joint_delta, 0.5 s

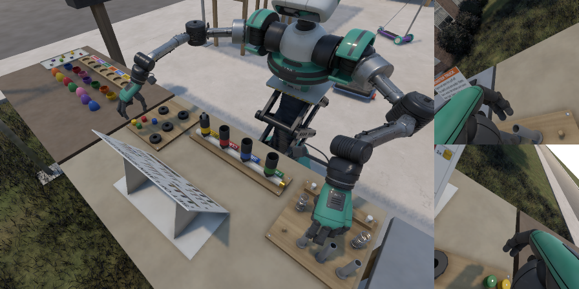R joints 103 55 -91 69 -109 57 -149, 690 -412 106, 0 -2 -100, 97 -22 0, 68, tips 15 6 124, 24 88 126, 6 89 125, -10 40 66, -21 39 60. L joints 91 57 -69 78 57 -72 42, 669 393 135, 0 0 -100, -93 -36 0, 33, tips 15 -23 124, 24 -71 125, 6 -71 125, -10 -40 66, -21 -39 59. Torso joints 180. Base. Camera 991 375 699, -48 -48 -73, -67 74 -3

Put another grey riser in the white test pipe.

R500500500500500500500501t500500500i500500500m500501500r500500500l500500499 L468502495502486532515482t500491500i500511500m500510500r500500500l500500500 B500500500
